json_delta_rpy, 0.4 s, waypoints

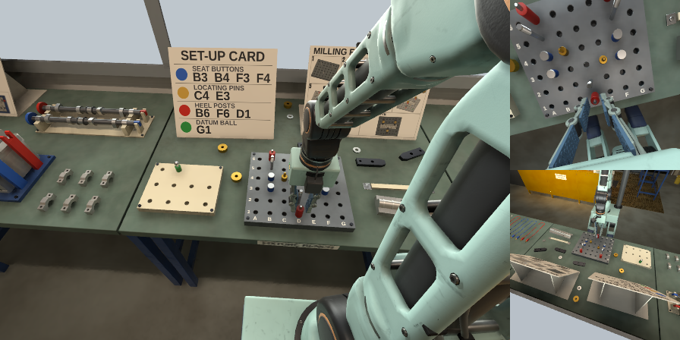R 331 38 81, 1 0 -100, -1 -100 0, 27. Base. Camera -4 139 625, 63 4 -77, 6 -100 0

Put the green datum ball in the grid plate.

{"arm": {"position": {"x": 17.2, "y": 44.9, "z": 47.2}, "rotation": {"roll": 0.0, "pitch": -0.2, "yaw": -0.2}}, "base": {"forward": 0.2, "left": 0.4, "turn_left": 0.0}}
